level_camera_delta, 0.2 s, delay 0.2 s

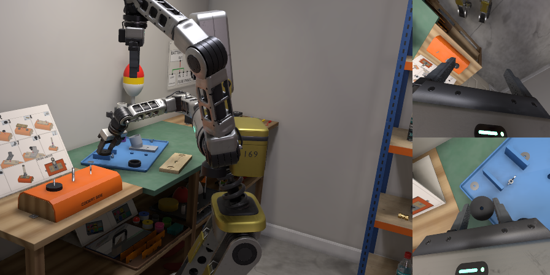R -398 615 1842, -43 84 35, 63 0 77, 51. L -192 181 1270, 0 100 0, 10 0 -100, 110. Base. Camera 696, 2 28 96, 100 -7 0

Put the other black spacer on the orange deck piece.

R482466413499469499490 L500500500 B500500500
